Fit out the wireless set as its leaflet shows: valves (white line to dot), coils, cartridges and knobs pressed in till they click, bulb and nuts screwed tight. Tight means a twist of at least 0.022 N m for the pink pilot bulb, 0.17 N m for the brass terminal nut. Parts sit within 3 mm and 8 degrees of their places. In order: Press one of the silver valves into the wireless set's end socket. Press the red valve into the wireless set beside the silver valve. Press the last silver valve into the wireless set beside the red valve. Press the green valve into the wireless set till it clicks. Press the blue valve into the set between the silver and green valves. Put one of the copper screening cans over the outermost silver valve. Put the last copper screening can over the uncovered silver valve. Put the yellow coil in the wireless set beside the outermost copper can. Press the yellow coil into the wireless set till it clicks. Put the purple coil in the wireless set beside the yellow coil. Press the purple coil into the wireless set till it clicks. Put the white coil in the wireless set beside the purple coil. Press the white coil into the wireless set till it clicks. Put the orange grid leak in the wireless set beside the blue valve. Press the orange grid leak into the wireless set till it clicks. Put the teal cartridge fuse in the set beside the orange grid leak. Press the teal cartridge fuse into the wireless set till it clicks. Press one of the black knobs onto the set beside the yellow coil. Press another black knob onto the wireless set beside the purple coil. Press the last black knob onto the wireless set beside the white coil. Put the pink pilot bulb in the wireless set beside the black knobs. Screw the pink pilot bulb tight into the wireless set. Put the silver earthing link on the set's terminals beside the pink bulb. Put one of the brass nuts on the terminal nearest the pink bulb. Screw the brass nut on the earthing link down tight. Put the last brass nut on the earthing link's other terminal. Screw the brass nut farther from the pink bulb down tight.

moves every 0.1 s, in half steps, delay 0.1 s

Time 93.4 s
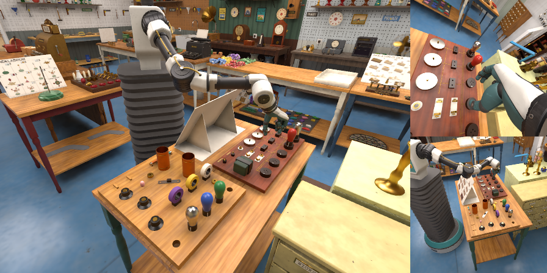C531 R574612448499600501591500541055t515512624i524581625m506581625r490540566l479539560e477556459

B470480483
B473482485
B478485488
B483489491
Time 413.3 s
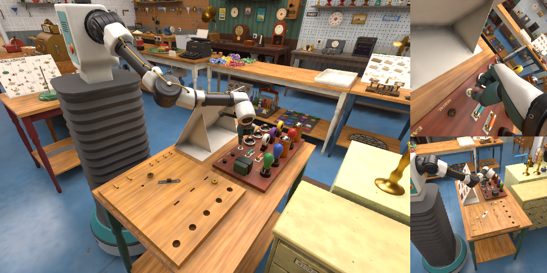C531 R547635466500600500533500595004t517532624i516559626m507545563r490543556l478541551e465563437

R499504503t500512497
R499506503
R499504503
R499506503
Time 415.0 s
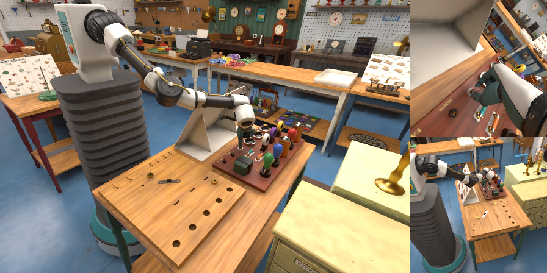C531 R547638466500600500533500594005t517532625i516558625m507545563r490543556l478541551e466564441

hold
R499488503499500498500
hold
hold
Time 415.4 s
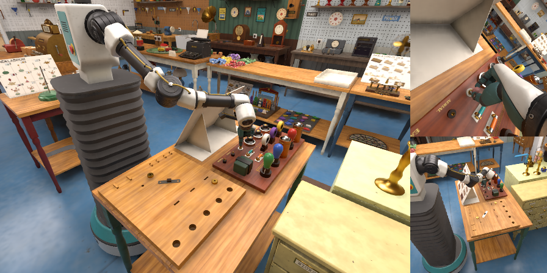C531 R548637467500600500533500595005t516532624i516558625m507545563r490543556l478541551e466564440

hold
hold
hold
R496496499496500501500
R494498500494500500500
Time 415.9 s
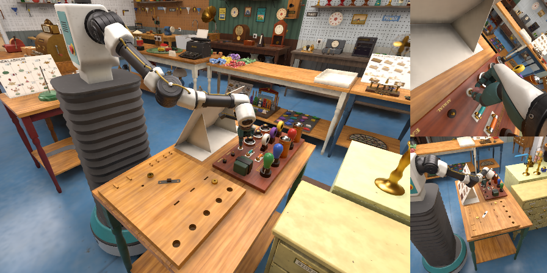C531 R548637467500600500533500594005t516532624i516558625m507545563r490543556l478541551e466564440

R494498502492500501500
R494498502492500501500
hold
R496498501
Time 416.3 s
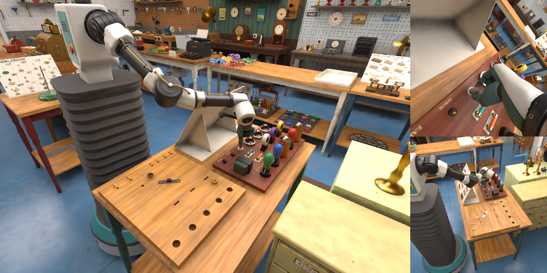C531 R547637466500600495533505594005t516532624i516558625m507545563r490543556l478541551e466565440

R496500501
R496502501
R496504501
R498504501
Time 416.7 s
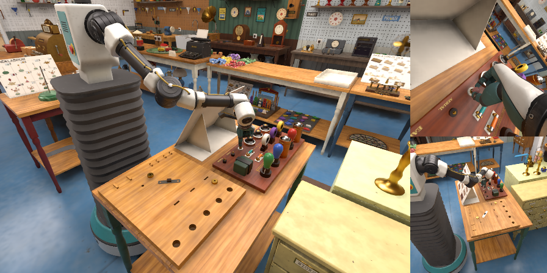C531 R547638466499600495533505594005t516532624i516559625m507545563r490543556l478541551e466565441

R496496501
hold
hold
Rt502513496
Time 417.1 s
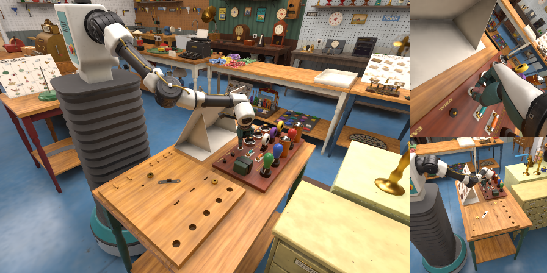C531 R547638467500600495533505594005t515532624i516558625m507545563r490543556l478541551e466565441

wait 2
R497492499
R497488499
R498488501
R498488501
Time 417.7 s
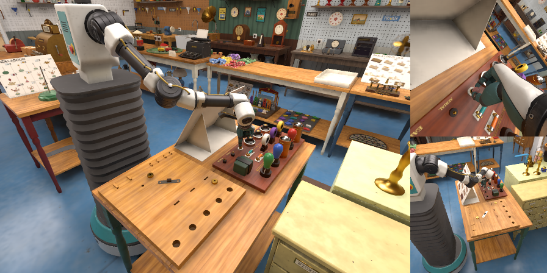C531 R547638466499600495533505594005t516532624i516559626m507545563r490543556l478541551e466565440

hold
hold
hold
hold
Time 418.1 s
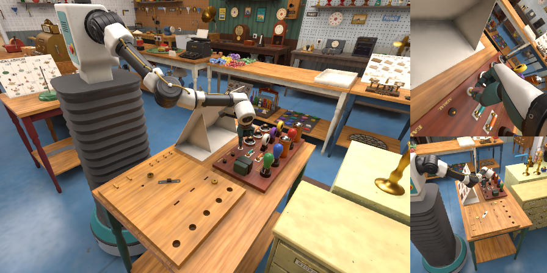C531 R547637466500600495533505594004t516533624i516559626m507545563r490543556l478541551e466565440

hold
hold
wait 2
R494496502
hold
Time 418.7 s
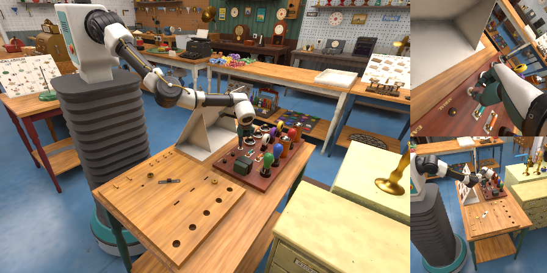C531 R547637466500600495533505594004t516533624i516559626m507545563r490543556l478541551e466565440

hold
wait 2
R498498501
hold
hold
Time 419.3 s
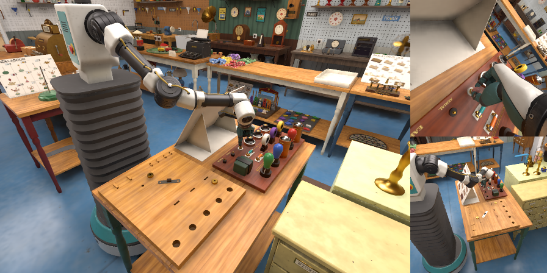C531 R547637466500600495533505594004t516533624i516559626m507545563r490543556l478541551e465565440

R497498503
R497500503
R496504501
R496504501
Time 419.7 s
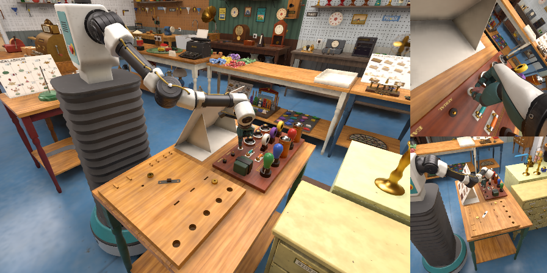C531 R547638467499600495533505594004t516533624i516559626m507545563r490543556l478541551e466565440

R496502501
R496496501
hold
hold
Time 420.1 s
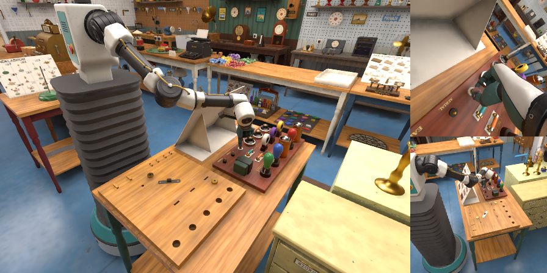C531 R547638466500600495533505594004t516532624i516559626m507545563r490543556l478541551e466565441

hold
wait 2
R496492501
R496488501
R496488501
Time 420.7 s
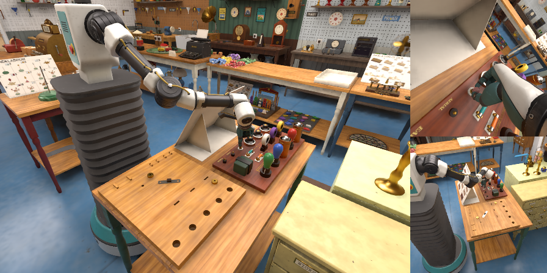C531 R547638466499600495533505594004t516532624i516559626m507545563r490543556l478541551e466565441

hold
hold
R496490501
hold
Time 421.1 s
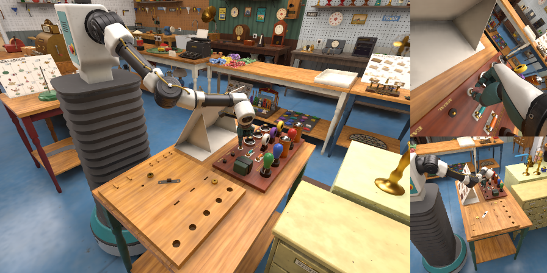C531 R547637467500600495533505594004t516533624i516559626m507545563r490543556l478541551e465565440

hold
hold
hold
hold
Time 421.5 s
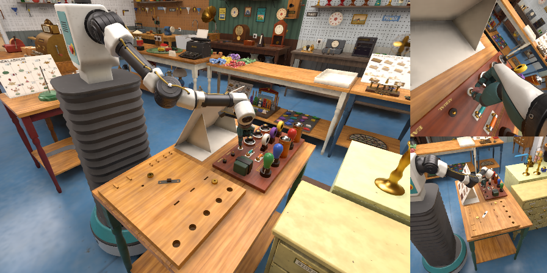C531 R547637467499600495533505594004t516533624i516559626m507545563r490543556l478541551e465565440

hold
R498498501
R500500500
R498502501
R498502501
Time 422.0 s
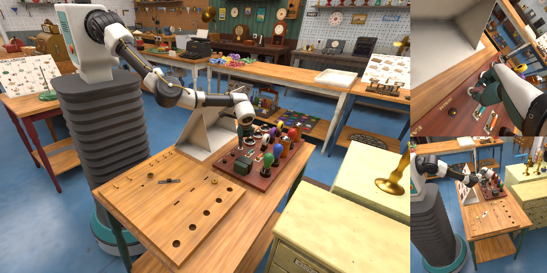C531 R547638466499600495533505594004t516533624i516559626m507545563r490543556l478541551e466565441

R496504501
hold
R496496501
R498496501
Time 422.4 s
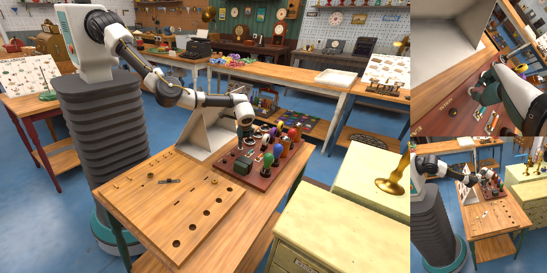C531 R547638466500600495533505594004t517532624i516559625m507545563r490543556l478541551e466565441

R498496501t500512496
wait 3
Rt500507498i501493498m500500501r500500501l500500501
Rt500497500i500503500m500500502
Rt499495500i500505500m500500503r500499502l500499502
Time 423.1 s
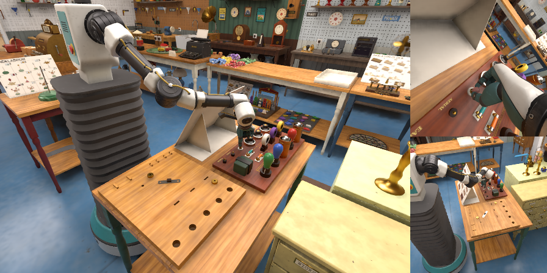C531 R547638466500600495533505594005t517532624i516559626m507545563r490543556l478541551e466565441

Rt496497500i504504500r500499502
Rt491500500i508500500m500500502r500499502l501499502
Rt489504500i511496500r500500502
Rt490506500i509495500m500500502l501500502
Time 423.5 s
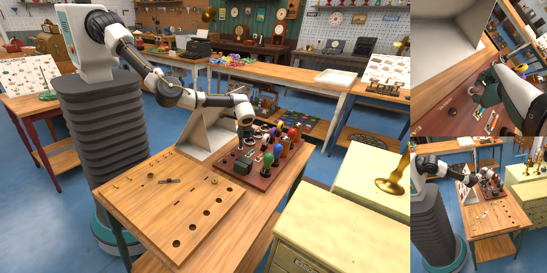C531 R547638466500600495533505594010t510529624i523562626m507545566r490542559l478540553e466565441

Rt497507500i503493500r500500501
Rt504509499i497491498r500500501
Rt508510499i494489497m500500501
Rt509507499i495493498
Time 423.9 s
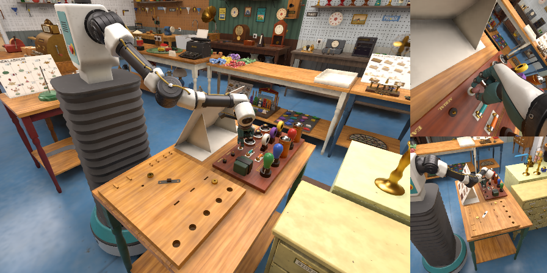C531 R547638466500600494533505594000t505536624i527554625m507545568r490542561l479540555e466565441

hold
Rt509507498i497494497r500500501
Ri496494497l500500501
Rt509508498m500500501
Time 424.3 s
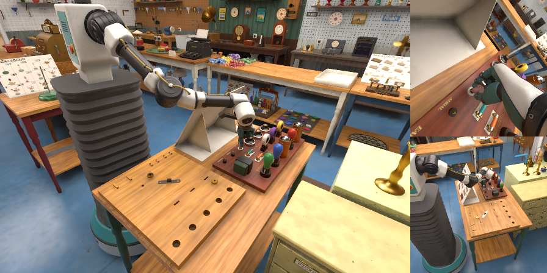C531 R547638466500600495533505594001t508534625i524555626m507545568r490542561l479540555e466565441

Rt509509497i495493497
Rt509510497
Rt509510497i496491497
hold
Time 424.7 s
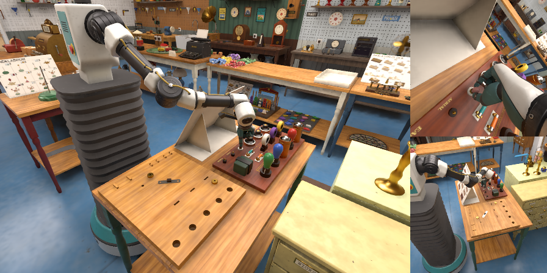C531 R547638466500600495533505594005t513532625i519558626m507545569r490542562l479540556e466565441

Rt503501499i498500499
Rt501498499i499503499
Rt501496499i499504499
Rt499497500i502503500
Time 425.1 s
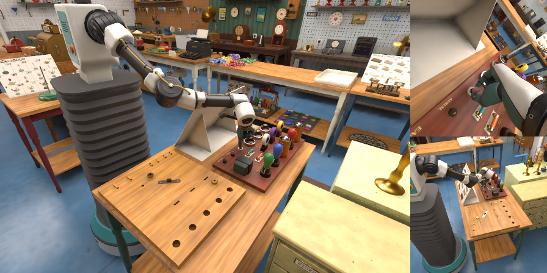C531 R547638466499600495533505594008t517530624i515561625m507545569r490542562l479540556e466565441

Rt493499500i507501500
Rt488503500i511498500
Rt488506500i511495500
Rt494507500i506494500
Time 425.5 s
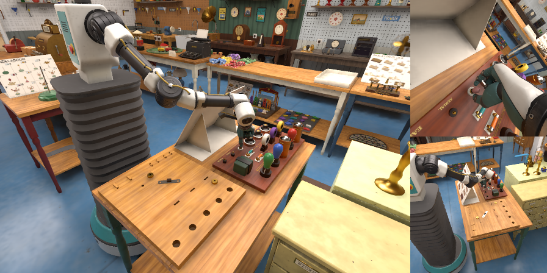C531 R547638466499600495533505594009t508529624i525561625m507545569r490542562l479540556e466565441

Rt501508499i500492499
Rt506510499i495490498
Rt507510498i494490497
Rt508506499i496494498
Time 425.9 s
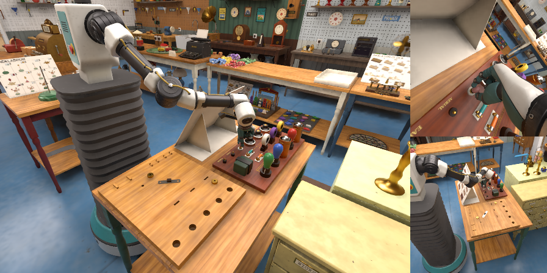C531 R547638466499600494533505594000t506536624i526554625m507545569r490542562l479540556e466565441

Rt509506499
Ri496494498
Rt509508498i495494497
Rt509508497
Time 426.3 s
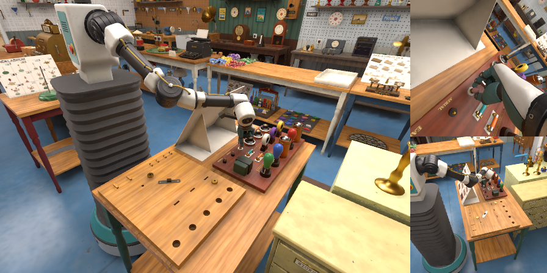C531 R547638466499600495533505594002t508533625i524555626m507545569r490542562l479540556e466565441

Rt509510497i496493497
Rt509510497i496492497
Ri497491497
hold
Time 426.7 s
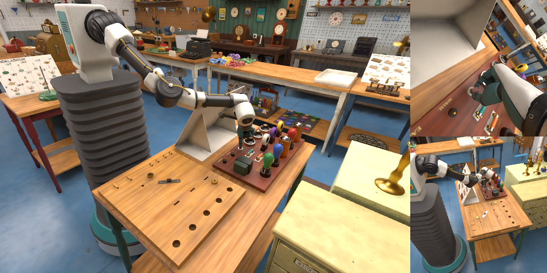C531 R547638467500600495533505594005t515531625i517558626m507545569r490542562l479540556e466565441

Rt502499499i499502500
Rt501496499i499505500
Rt500496499
Rt495498500i505502500
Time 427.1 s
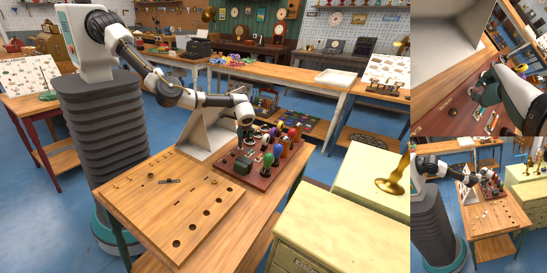C531 R547638466499600495533505594009t518529624i515562626m507545569r490542562l479540556e466565441

Rt490501500i510499500
Rt487505500i512496500
Rt491507500i508494499
Rt498508500i502493499
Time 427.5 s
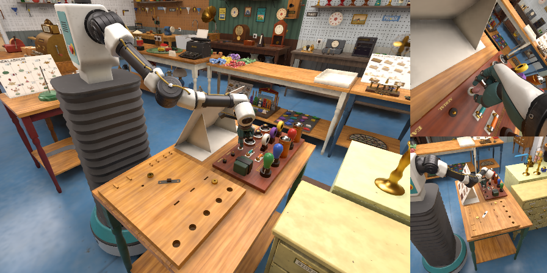C531 R547638466499600495533505594007t506531624i527560626m507545569r490542562l479540556e466565441

Rt504509499i496491498
Rt507510499i494490498
Rt509507499i496493498
Ri497494498
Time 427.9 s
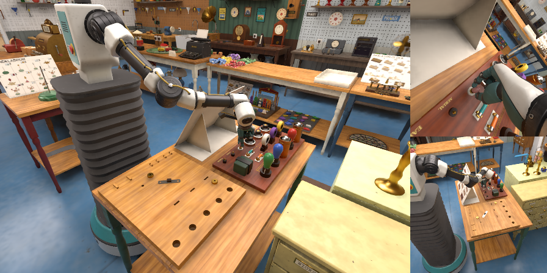C531 R547638466499600495533505594000t506535625i525554626m507545569r490542562l479540556e466565441

Rt509507498i497494497
Rt509507498i496494497
Ri495493497
Rt509509497i495493497
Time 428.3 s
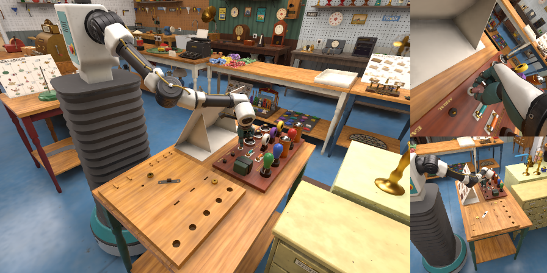C531 R547638466500600495533505594002t509533625i523556626m507545569r490542562l479540556e466565441

Rt509510497i496492497
Ri497491497
Rt507511497
Rt503500499i499501499
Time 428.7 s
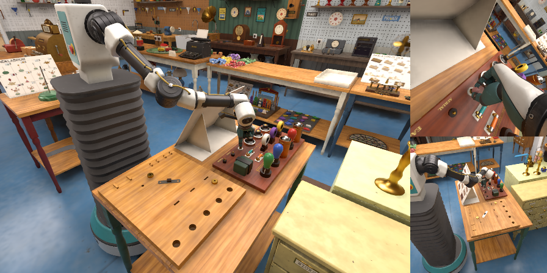C531 R547638466500600495533505594005t516531625i517558626m507545569r490542562l479540556e466565441

Rt501497499i499504499
Rt501496499
R496496501t497497500i502503500
Rt492500500i508501500
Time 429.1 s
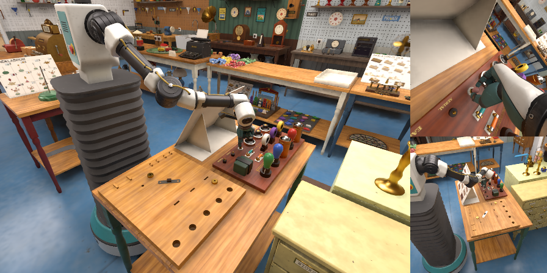C531 R547638466499600495533505594010t518528624i516562625m507545569r490542562l479540556e466565441

Rt487504500i511497500
Rt489506500i511495500
Rt495507500i505493500
Rt502508499i498492499
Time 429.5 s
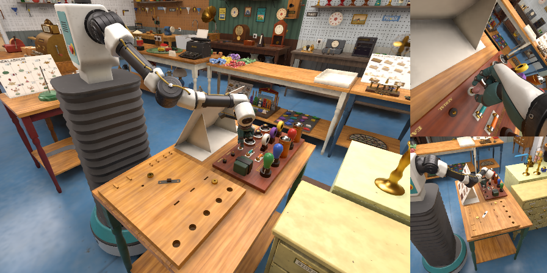C531 R547638466499600495533505594005t504532624i529559625m507545569r490542562l479540556e466565441

Rt507510499i494490498
Rt509507499i495492498
Ri497494498
Rt509507499i497494498
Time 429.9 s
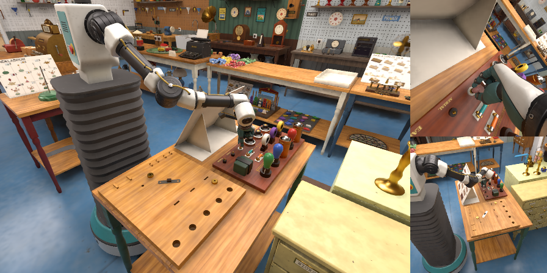C531 R547638466500600495533505594000t507535625i525554626m507545569r490542562l479540556e466565441

Rt508507498i496494497
Rt509508498i495494497
Rt509509497
Rt509510497i496492497
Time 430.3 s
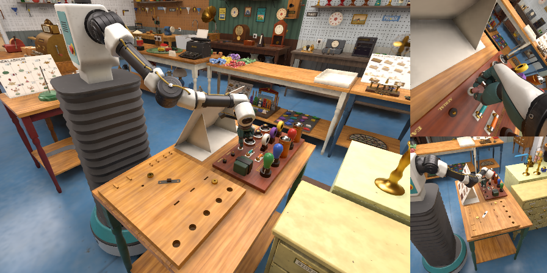C531 R547638466500600495533505594003t510533625i522557626m507545569r490542562l479540556e466565441

Rt509510497i497491497
hold
Rt504501499i498500499
Rt502498499i498502499
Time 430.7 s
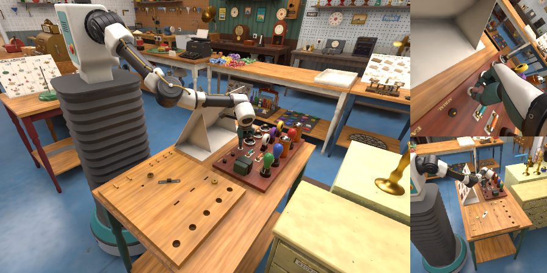C531 R547638466500600495533505594005t516531625i517559626m507545569r490542562l479540556e466565441

Rt501496499i498504499
R496496501t499497500i500503500
Rt494499500i506502500
Rt489502500i511499500
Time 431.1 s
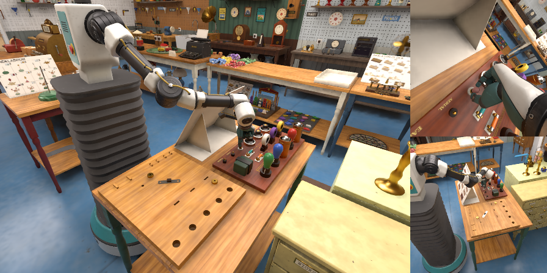C531 R547639466499600495533505594011t517528624i516562625m507545569r490542562l479540556e466565441

Rt488506500i512495500
Rt492507500i507494500
Rt499508499i500492499
Rt505509499i495491498
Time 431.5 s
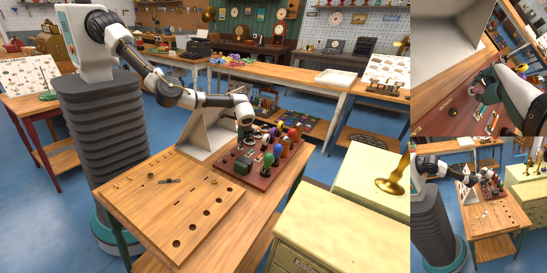C531 R547639466499600495533505594002t504534624i529557625m507545569r490542562l479540556e466565441

Rt508510499i494490498
Rt509507499i496494498
hold
Rt509507498i497494497
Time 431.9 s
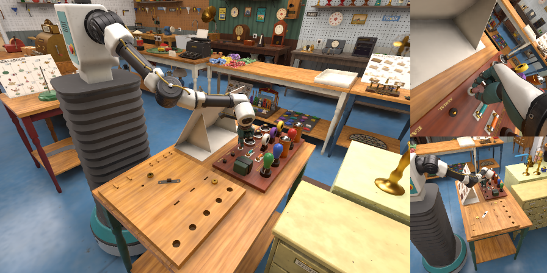C531 R547638466500600495533505594000t507535625i525555626m507545569r490542562l479540556e466565441

Rt509508498i496494497
Rt509508497i495493497
Rt509509497
Rt509510497i497492497
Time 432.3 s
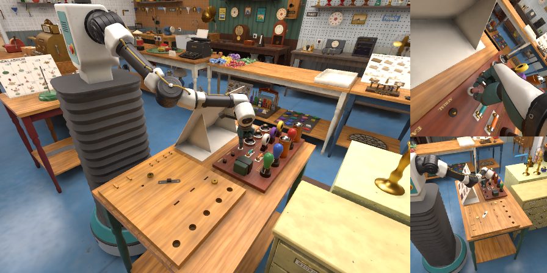C531 R547639466500600495533505594004t511532625i521557626m507545569r490542562l479540556e466565441

Ri497491497
Rt507512497
Rt503500499i498502500
Rt502497499i500504500
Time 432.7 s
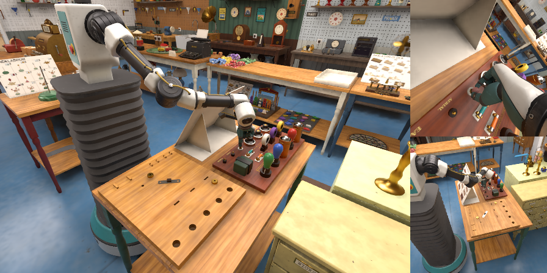C531 R547639467500600495533505594005t517531625i516559626m507545569r490542562l479540556e466565441

Rt501496499i500504499
Rt496498500i504503500
Rt490501500i508500500
Rt487504500i512496500
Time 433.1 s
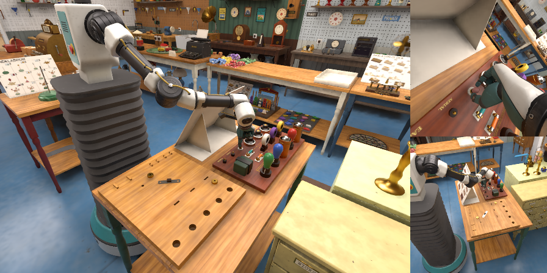C531 R547639466499600495533505594011t515528624i518563626m507545569r490542562l479540556e466565441

Rt489506500i510495500
Rt496507500i503493500
Rt504509499i497491498
Rt508510499i494489497
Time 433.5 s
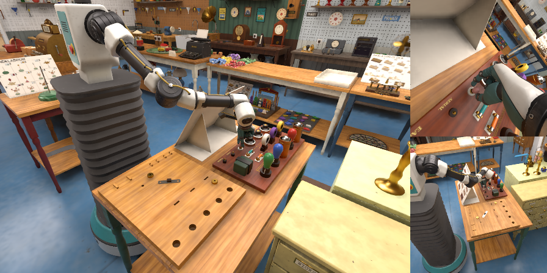C531 R547639466499600495533505594001t504535624i528556626m507545569r490542562l479540556e466565441

Rt509507499i495493498
hold
Rt509507499
Rt509507498i497494497
